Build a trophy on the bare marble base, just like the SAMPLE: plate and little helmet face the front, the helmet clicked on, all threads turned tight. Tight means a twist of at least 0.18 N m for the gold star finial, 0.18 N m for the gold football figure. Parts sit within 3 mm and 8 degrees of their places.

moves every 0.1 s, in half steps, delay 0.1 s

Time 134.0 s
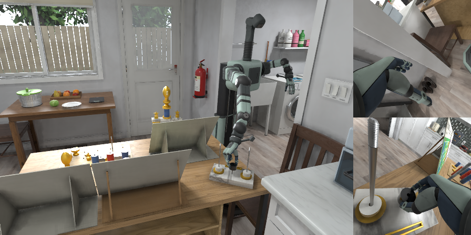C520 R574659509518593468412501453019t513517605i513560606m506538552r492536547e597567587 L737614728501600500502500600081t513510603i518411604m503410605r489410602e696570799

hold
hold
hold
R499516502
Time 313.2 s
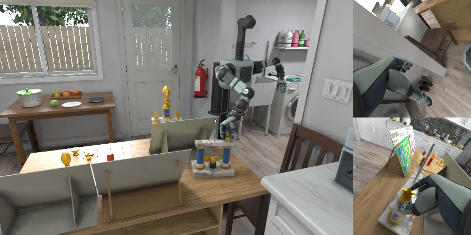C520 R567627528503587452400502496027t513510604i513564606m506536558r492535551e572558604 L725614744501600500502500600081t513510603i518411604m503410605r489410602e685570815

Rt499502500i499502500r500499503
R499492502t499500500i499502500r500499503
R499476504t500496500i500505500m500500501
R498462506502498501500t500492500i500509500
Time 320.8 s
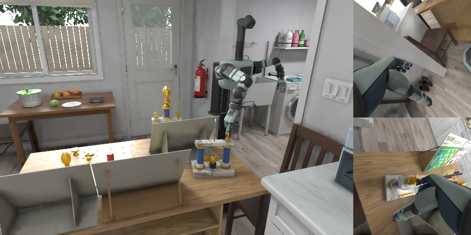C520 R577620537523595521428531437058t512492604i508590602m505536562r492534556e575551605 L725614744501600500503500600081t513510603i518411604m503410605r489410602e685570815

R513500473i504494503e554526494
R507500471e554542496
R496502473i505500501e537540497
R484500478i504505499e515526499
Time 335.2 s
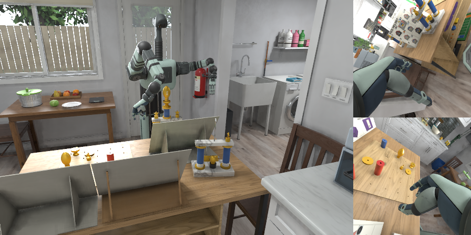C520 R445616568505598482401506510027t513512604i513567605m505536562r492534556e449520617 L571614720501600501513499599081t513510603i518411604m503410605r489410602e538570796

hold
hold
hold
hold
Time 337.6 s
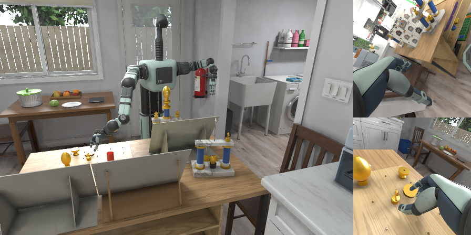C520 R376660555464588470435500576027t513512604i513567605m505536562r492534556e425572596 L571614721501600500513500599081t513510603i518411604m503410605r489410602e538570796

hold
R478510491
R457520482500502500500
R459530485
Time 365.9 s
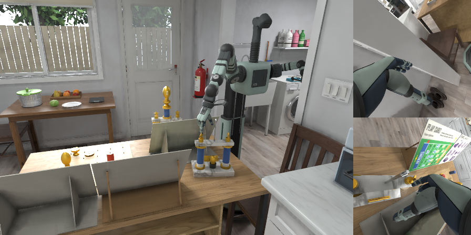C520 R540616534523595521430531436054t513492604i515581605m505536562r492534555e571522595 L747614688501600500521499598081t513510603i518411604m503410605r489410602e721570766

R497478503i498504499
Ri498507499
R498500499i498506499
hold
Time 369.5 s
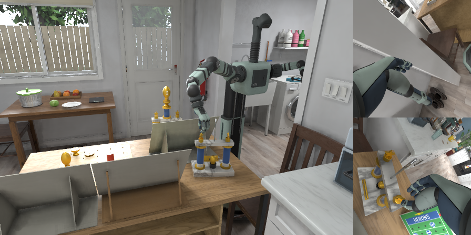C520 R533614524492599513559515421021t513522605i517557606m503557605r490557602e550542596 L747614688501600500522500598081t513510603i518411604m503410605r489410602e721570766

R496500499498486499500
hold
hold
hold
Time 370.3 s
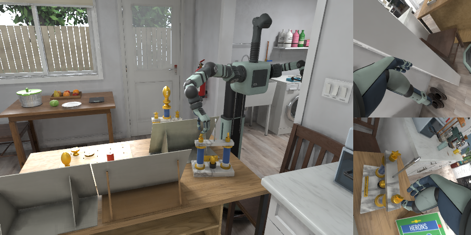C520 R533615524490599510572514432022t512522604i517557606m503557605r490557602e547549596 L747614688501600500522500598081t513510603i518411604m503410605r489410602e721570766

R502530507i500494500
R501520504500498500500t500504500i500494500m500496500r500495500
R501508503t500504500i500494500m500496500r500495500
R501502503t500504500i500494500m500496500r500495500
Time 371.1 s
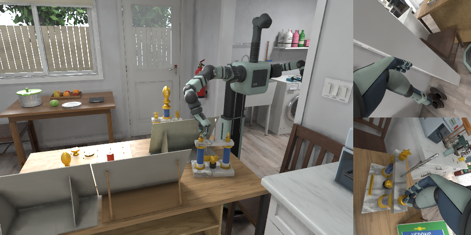C520 R534621525489599509577514438004t513529605i518546606m503548605r490546602e547553595 L747614688501600500522500598081t513510603i518411604m503410605r489410602e721570766

Rt500502499i500498499m500497500
Rt501513497i499493498m500499499
Rt502522493i499489496m500498498r500497499
Rt503527489i499486494m500495497r500496498
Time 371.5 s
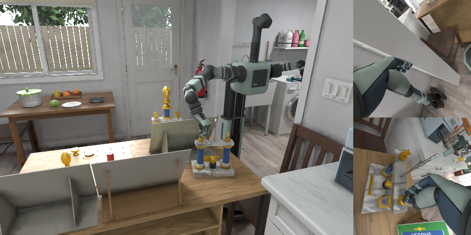C520 R534621525489599509577514438002t513530605i517545606m503545605r490544603e547553595 L747614688501600500522499598081t513510603i518411604m503410605r489410602e721570766

Rm500494497
Ri498484493r501495498
Rm501494497r501495498
Rt502526488
hold
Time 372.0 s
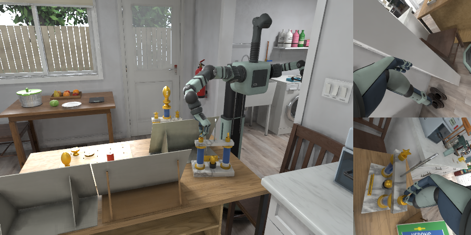C520 R534621525489599509577514438001t513531605i519544606m503544605r489543603e547553595 L747614688501600500522499598081t513510603i518411604m503410605r489410602e721570766

hold
R499500502500508500500
R500500500499524502500
R501498498499536502500
R501498498500538500500
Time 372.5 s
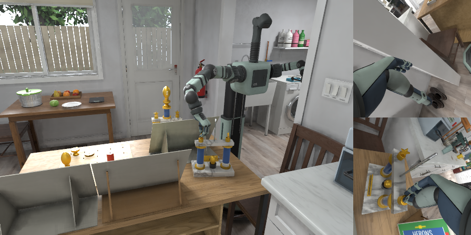C520 R534621525490599509573514433001t513531605i519544606m504544605r489543603e548550595 L747614688501600500522500598081t513510603i518411604m503410605r489410602e721570766

R501500498500538500500
R501500498499538502500
R500500500499540502500
R498500499500540500500
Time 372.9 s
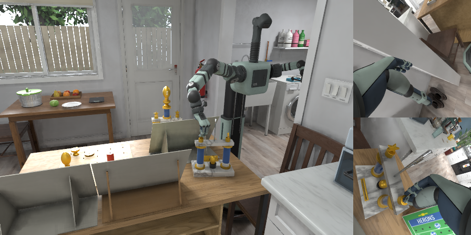C520 R534621524493599512552514416001t513531605i518544606m504544605r489543603e551542595 L747614688501600500522500598081t513510603i518411604m503410605r489410602e721570766

R498500499500538500500
R498500499499538502500
R498500499499538502500m500495497r501494497
R498500499500538500500
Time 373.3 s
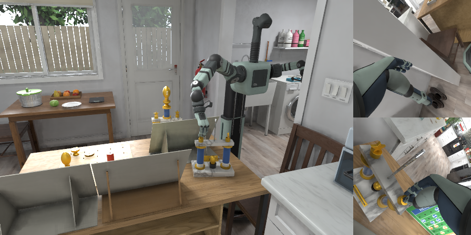C520 R534621524496599513526514405001t513531605i518544606m504544605r489543603e555536595 L747614688501600500522500598081t513510603i518411604m503410605r489410602e721570766

R498500499500540500500
R498500499500540500500
R498500499499538502500
R498500499499538502500
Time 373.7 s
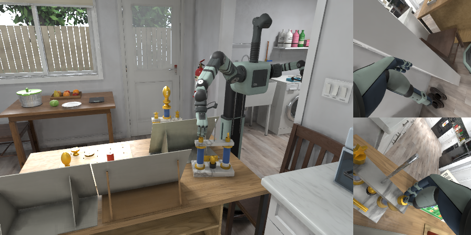C520 R535621523500599514499514401001t512530605i518543605m503544605r489544603e559533594 L747614688501600500522500598081t513510603i518411604m503410605r489410602e721570766

R497500501500538500500
R497500501500540500500i498487494m501495498r502492496
R496500501500540500500
R496500501500538500500
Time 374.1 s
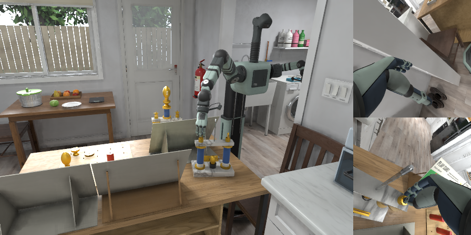C520 R534622522504599513472514405001t511530605i518542605m503545605r489545603e563530593 L747614688501600500522500598081t513510603i518411604m503410605r489410602e721570766

R496500501500538500500
R496502501500540500500t505527488i499489495
R497502501499534502500
R499500502500498500500
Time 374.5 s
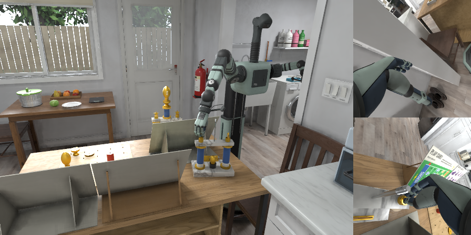C520 R534622522508599512447514416001t511529605i517542605m504545605r489546603e566530592 L748614688501600500522500598081t513510603i518411604m503410605r489410602e721570766

hold
hold
hold
hold
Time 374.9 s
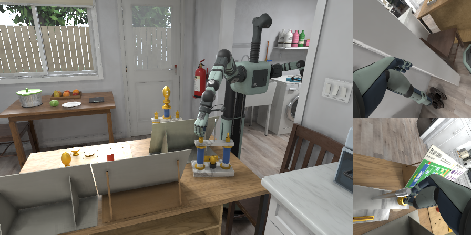C520 R534622522507599512448514416001t511530605i515542605m504545605r489546603e566530592 L747614688501600500522500598081t513510603i518411604m503410605r489410602e721570766

hold
hold
R497500503500512500500
R495500503500528500500t507527488
R493500502500538500500
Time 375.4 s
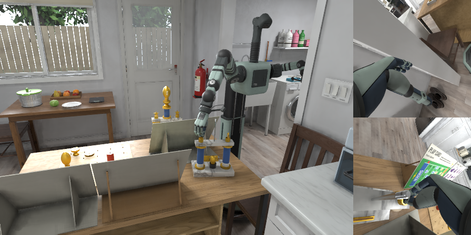C520 R534622522508599512444514419001t511529605i515542605m504545605r489546603e567530592 L747614688501600500522500598081t513510603i518411604m503410605r489410602e721570766

R493500502500540500500i501490496m499495498r502490495
R495500503500540500500
R495500503499540502500
R499498504500490500500i501492497m501496498r501490495
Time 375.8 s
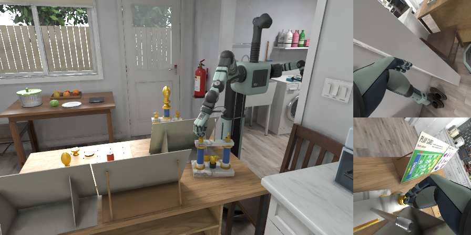C520 R534622521511599509424514437001t510529605i515541605m503545605r490548603e570532589 L748614688501600500522500598081t513510603i518411604m503410605r489410602e721570766

hold
hold
Ri501490495m500495497r500492496
hold
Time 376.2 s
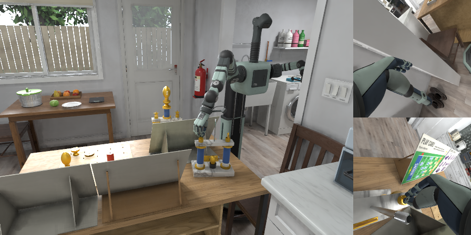C520 R534622522510599510429514431001t511529605i516542605m504545605r490547603e569531590 L747614688501600500522500598081t513510603i518411604m503410605r489410602e721570766

R497498501500500500500t505519493i500494497m500497498r500495498
R499498502500492500500t501505499i499498500m500499500r501499500
R499496502500486500500t500499500i498501501m500501501r501500500
R497496501500482500500m500501500r501501500
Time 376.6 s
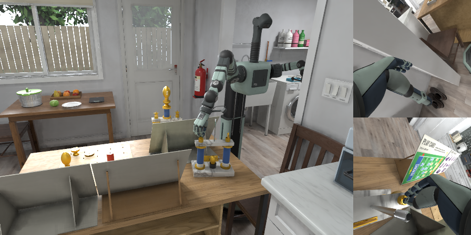C520 R534622522510599511432514428003t512529605i517543606m504546605r489547603e569531590 L748614688501600500522500598081t513510603i518411604m503410605r489410602e721570766

R497496501500480500500t500499500i499501500m501501500r500501500
R499496502498480499500m501502500r500502500
R501496503498484499500t500497499i499505499m500504500r500504500
R501494503500490500500t500495499i499513500m500507500r500507500
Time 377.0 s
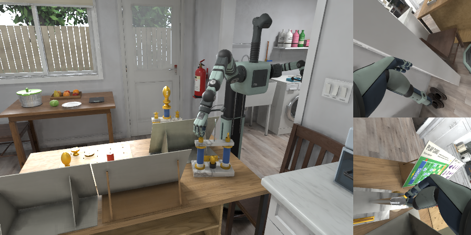C520 R533621522508599511442514420006t512526606i516543606m504547605r490549603e567530591 L747614688501600500522500598081t513510603i518411604m503410605r489410602e721570766

Rt501492499i501518497m499509500r500508500
Rt501496499i502512499
R500498500t501499500i502504500
hold
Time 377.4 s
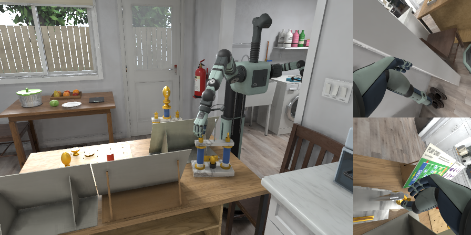C520 R533621522508599512445514418024t512520604i517558604m503556605r490557603e567530592 L747614688501600500522500598081t513510603i518411604m503410605r489410602e721570766

hold
R505472497501492498500t500501500
R513450493501482498500
R519456487498472499500
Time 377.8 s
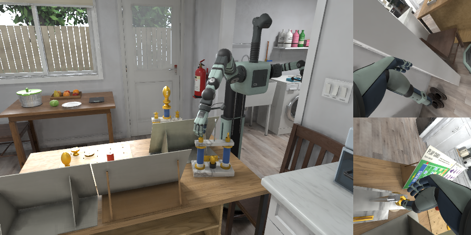C520 R534617521508599512448515416022t513522605i517557605m503557605r490557603e567529592 L747614688501600500522499598081t513510603i518411604m503410605r489410602e721570766

R523478486500466500500
R524494483500462500500
R523500482500462500500
R523500482500464500500
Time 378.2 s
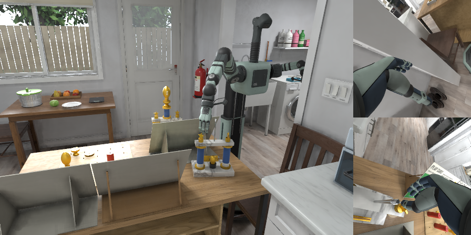C520 R539613518504599514470514406022t513522604i517557605m503557605r490557603e567528593 L748614688501600500522500598081t513510603i518411604m503410605r489410602e721570766

R524498483501462498500
R526498485499462497500
R524498484498462499500
R524498483500462500500
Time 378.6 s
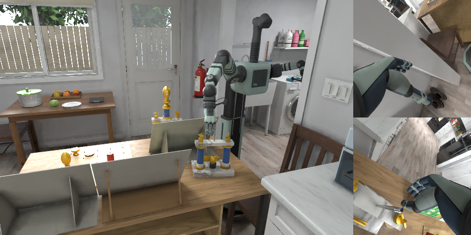C520 R544613514501599514497514401022t513522604i517557605m503557605r490557603e565531592 L747614688501600500522500598081t513510603i518411604m503410605r489410602e721570766

R524500483501462498500
R524502483501462498500
R524500483498464499500
R525498487498464499500
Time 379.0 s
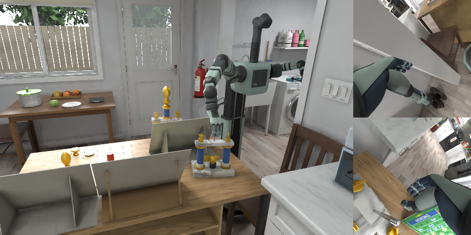C520 R549613509497599514525514404022t513522604i517557605m503557605r490557603e564537590 L747614688501600500522500598081t513510603i518411604m503410605r489410602e721570766

R523498493500462500500
R521500500500462500500
R521500507501462498500
R522500515501462498500
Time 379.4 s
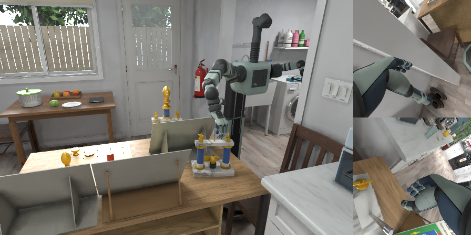C520 R554613508493599512550514414022t513522604i517557605m503557605r490557603e562543588 L747614688501600500522500598081t513510603i518411604m503410605r489410602e721570766

R520500523498464499500
R521498526498464499500
R521498526501462498500
R521498528501462498500
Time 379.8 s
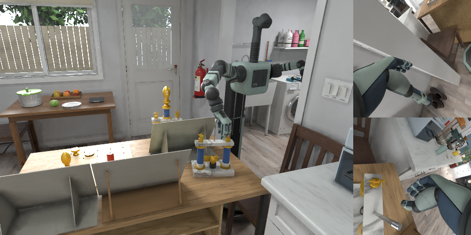C520 R558613512490599509571514431022t513522604i517557605m503557605r490557603e561545588 L747614688501600500522500598081t513510603i518411604m503410605r489410602e721570766

R519500527500462500500
R519500527500462500500
R521500528501462498500
R521500528501464498500
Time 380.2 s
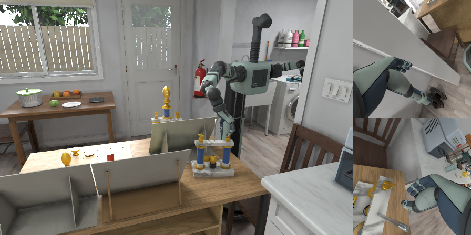C520 R562614517488599506587514453022t513522604i517557605m503557605r490557603e560546588 L747614688501600500522500598081t513510603i518411604m503410605r489410602e721570766

R519500527500464500500
R519498527500462500500
R521498528500462500500
R521500528501462498500
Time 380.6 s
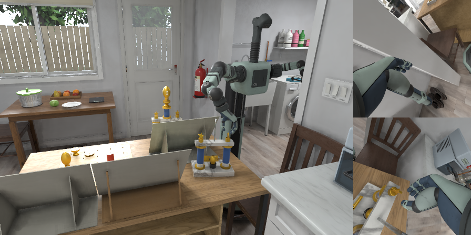C520 R566614522487599503597514478022t513522604i517557605m503557605r490557603e560547587 L747614688501600500522500598081t513510603i518411604m503410605r489410602e721570766

R519500525501464498500
R509500518500478500500
R504498508
hold
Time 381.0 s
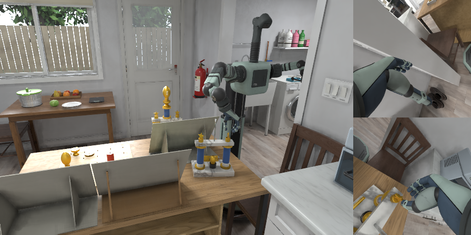C520 R569614526486599500599514499022t513522604i517557605m503557605r490557603e561548587 L747614688501600500522500598081t513510603i518411604m503410605r489410602e721570766

hold
R498510514500498500500
R495522522500496500500t500502500m500498500r500497500
R496528518500496500500t500505500i500496500m500494500r500494500
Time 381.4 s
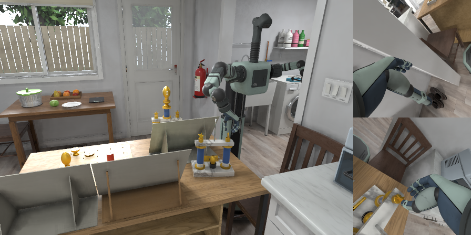C520 R569616527486599500599514500022t513522604i517557605m503557605r490557603e561547587 L747614688501600500522500598081t513510603i518411604m503410605r489410602e721570766

R499530508
R499522504t500505500i500496500m500494500r500494499
R499510502t500504500i500496500m500494500r500494499
Rt500504500i500496500m500494500r500494500
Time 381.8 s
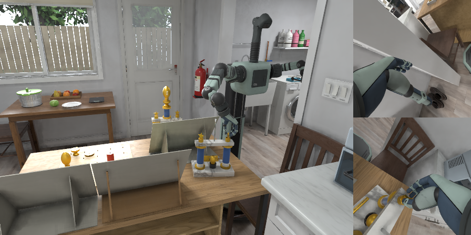C520 R568621528486599500599514501011t513527605i517553605m503550606r490550602e562549586 L747614688501600500522500598081t513510603i518411604m503410605r489410602e721570766

Rt500504500i500496500m500494499
Rt500505500i500496500m500494499r500495500
Rt500500499i500496500m500499499
R499500502t500500499i500496500r500499499
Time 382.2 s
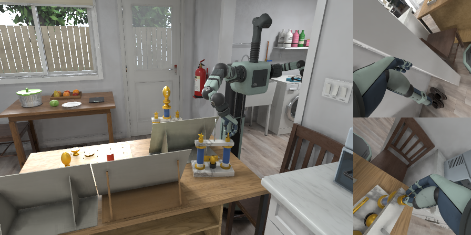C520 R569621528486599500599514501005t513529605i517548605m503545606r490545603e562549586 L747614688501600500522500598081t513510603i518411604m503410605r489410602e721570766

Ri500495500
Ri500495500
Rt501510497i500497498m500497499r500499499
Rt502518494i499492496m500494498r500498499
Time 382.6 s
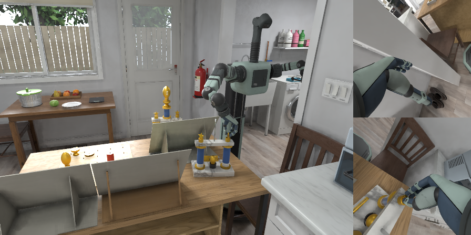C520 R569621528486599500599514501004t513528604i518545606m503546605r490545602e562549586 L747614688501600500522500598081t513510603i518411604m503410605r489410602e721570766

Rt503525490i499489494m501492497r500497499
Rt502523490
Ri499488494m501492496
Rr501496499
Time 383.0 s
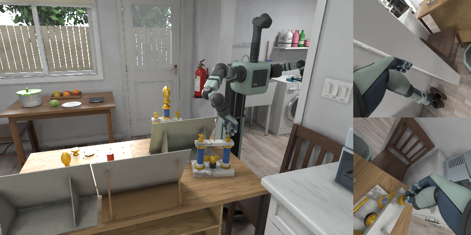C520 R568621528486599500599514501001t513531604i517544605m504545605r489545602e562549586 L747614688501600500522500598081t513510603i518411604m503410605r489410602e721570766

R501498503500502500500
R502498501500516500500
R502498501500530500500
R503498499500538500500
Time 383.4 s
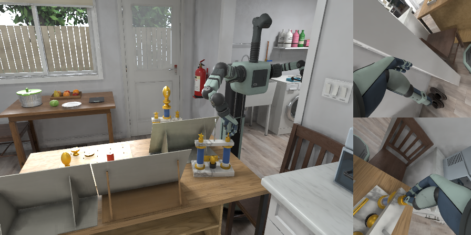C520 R569622528487599501599513494001t512531604i514544604m504544605r490544602e563548586 L747614688501600500522500598081t513510603i518411604m503410605r489410602e721570766

R503498499500540500500
R503498499499540502500
R503498499499538502500
R501498498500538500500
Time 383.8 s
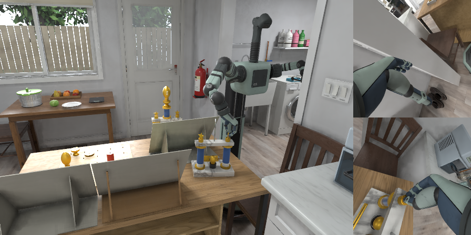C520 R570622528487599505593514467001t512530604i514544604m504544605r490545602e567540587 L747614688501600500522500598081t513510603i518411604m503410605r489410602e721570766

R501498498500538500500
R500498500499540502500
R500498500499540502500
R501498498500538500500
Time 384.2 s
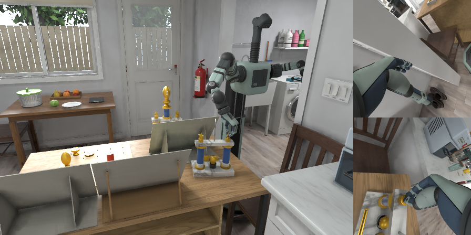C520 R570622528489599508581514443001t512530604i514543604m504545605r490546603e571534588 L747614688501600500522500598081t513510603i518411604m503410605r489410602e721570766

R499498497500538500500
R498498499500538500500
R498498499500538500500t504524489i502491496r500494497
R498498499500530500500
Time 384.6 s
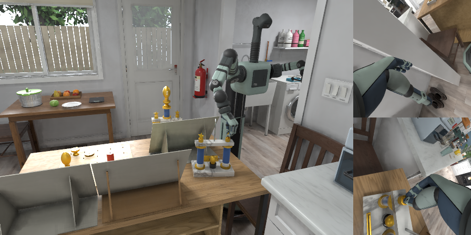C520 R571622527492599511563514423001t511529604i515542604m504545605r490547603e574529589 L748614688501600500522500598081t513510603i518411604m503410605r489410602e721570766

R498498499500520500500
R498500499500514500500i501493497
R497500501500514500500
R497498501500514500500i500495498
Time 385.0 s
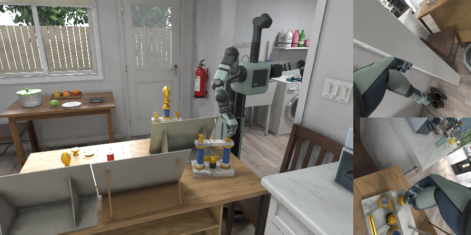C520 R571622527493599512551514415001t511529604i517542604m504545605r489547603e576527590 L748614688501600500522500598081t513510603i518411604m503410605r489410602e721570766

R497500501500514500500
R497500501500514500500
R497500501500514500500t506525490
R498500499500514500500
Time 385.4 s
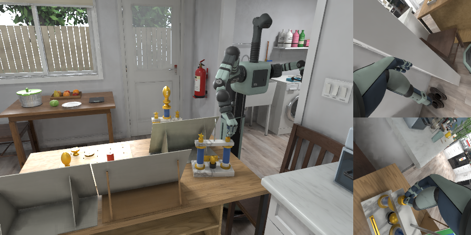C520 R571622527495599512543513411001t511529604i517542604m504545605r489548603e577526590 L748614688501600500522500598081t513510603i518411604m503410605r489410602e721570766

R498500499502514501500
R497500501500516500500
R497500501500516500500
R497500501500514500500
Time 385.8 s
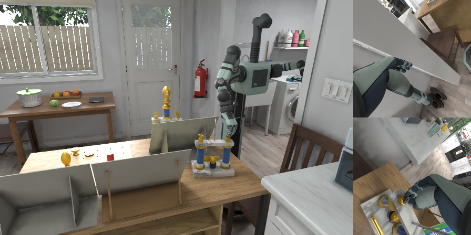C520 R571621526496599513535513407001t511529605i517541604m504545605r489548603e579525591 L748614688501600500522500598081t513510603i518411604m503410605r489410602e721570766

R497500501500514500500
R497500501500514500500t507526489i500496499
R497500501500516500500
R497500501500516500500
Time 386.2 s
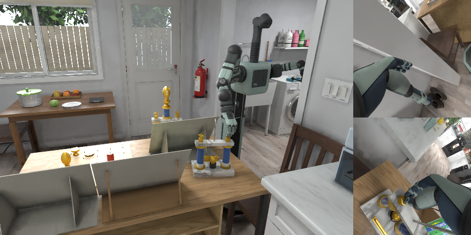C520 R571621526497599513526513404001t511529605i517541604m504545606r489549603e580524591 L748614688501600500522500598081t513510603i518411604m503410605r489410602e721570766

R497500501500500500500
hold
hold
Rt508526488i500497498
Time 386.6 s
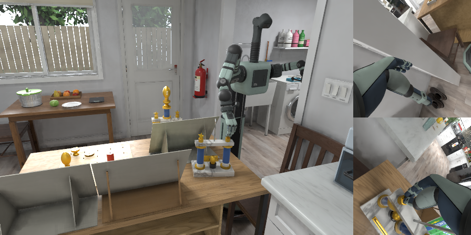C520 R571621526497599513526513404001t511529605i518541604m504545606r489548603e581524591 L748614688501600500522500598081t513510603i518411604m503410605r489410602e721570766

hold
Rt507523490m500492496
R499498502500496500500t503511497i500498500m500496499r501497499
R499498502500488500500t500499500i500500501m501500500r500501500
R499496502500484500500m500501500
R499496502501482498500t500499500i500501500
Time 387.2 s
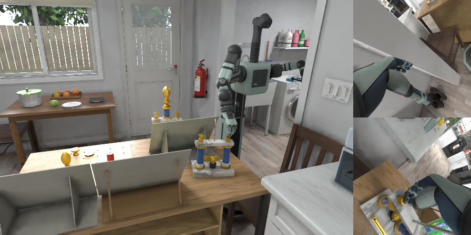C520 R571621526496599513530513406003t511528605i518542605m504546606r489548603e580524591 L748614688501600500522500598081t513510603i518411604m503410605r489410602e721570766

R499496502501482498500m500501499r500502500
R499496502500482500500t500499499i500502499m500502499r500503500
R499496502500486500500t500495499i500507499m500507500r500505500
R499496502t501492499i499511500m500509500r500507500
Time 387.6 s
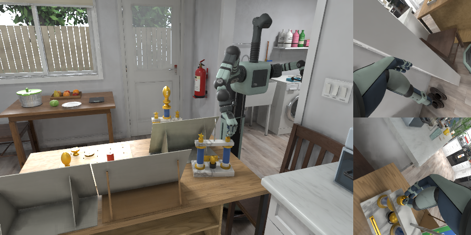C520 R571621526494599512542513410006t511527605i518544605m504547605r489550603e578525591 L747614688501600500522500598081t513510603i518411604m503410605r489410602e721570766

Rt501494500i500511501m500508500
Rt501498500r501503499
hold
R499498502
